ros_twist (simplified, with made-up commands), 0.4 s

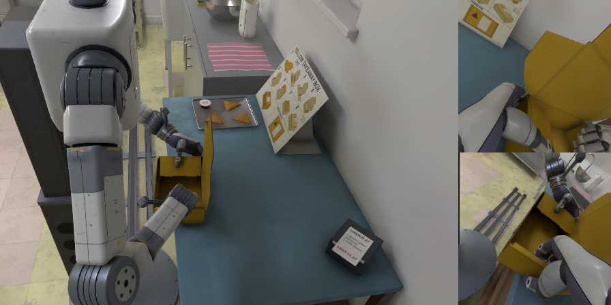R 223 -93 826, 0 0 -100, 9 100 0, 19, tips 16 31 123, 21 64 125, 4 65 125, -13 66 121, -27 62 109. L 286 98 863, 9 -96 -27, -99 -13 11, 96, tips 17 8 123, 21 -105 124, 4 -107 125, -13 -107 121, -29 -105 102. Base. Camera 196 -827 1761, 17 73 -67, 99 -15 8

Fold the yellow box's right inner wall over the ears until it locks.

right_twist: {linear: {x: 0.000, y: 0.000, z: -0.002}, angular: {x: 0.00, y: 0.00, z: 0.00}}
right_gripper: {position: 0.000}
right_thumb: {thumb_x: 0.002, thumb_y: 0.014, thumb_z: -0.006}
right_index: {index_x: -0.002, index_y: -0.011, index_z: -0.003}
right_middle: {middle_x: -0.001, middle_y: -0.008, middle_z: 0.000}
right_ring: {ring_x: 0.000, ring_y: -0.009, ring_z: -0.003}
right_little: {little_x: 0.000, little_y: -0.006, little_z: 0.000}
left_twist: {linear: {x: 0.000, y: 0.000, z: 0.000}, angular: {x: 0.00, y: 0.00, z: 0.00}}
left_gripper: {position: 0.096}
left_thumb: {thumb_x: -0.003, thumb_y: -0.001, thumb_z: 0.000}
left_index: {index_x: 0.000, index_y: 0.000, index_z: 0.000}
left_middle: {middle_x: 0.000, middle_y: 0.000, middle_z: 0.000}
left_ring: {ring_x: 0.000, ring_y: 0.000, ring_z: 0.000}
left_little: {little_x: 0.000, little_y: 0.000, little_z: 0.000}
cmd_vel: {linear: {x: 0.000, y: 0.000}, angular: {z: 0.000}}
